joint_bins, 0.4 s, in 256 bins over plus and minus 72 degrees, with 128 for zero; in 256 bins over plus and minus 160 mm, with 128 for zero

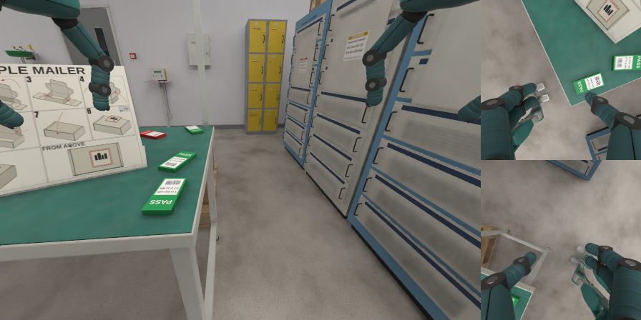R joints 129 72 -108 119 -75 76 34, 421 -215 216, 8 -12 -99, -85 -53 0, 75, tips 0 -47 146, 12 45 146, -12 45 147. L joints 123 72 -100 119 -76 80 44, 416 216 211, 4 13 -99, 92 -39 -1, 75, tips 0 47 146, 12 -45 147, -12 -45 147. Torso joints 462. Base. Head 0 26. Camera 199 0 241, 90 0 -43, 0 -100 0

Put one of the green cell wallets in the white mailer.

128 128 128 128 128 128 128 151 128 128 128 128 128 128 128 128 128 128 128 128 128 128 128 128 152 128 128 128 128 128 128 128 128 128 128 129 117 128 128 128
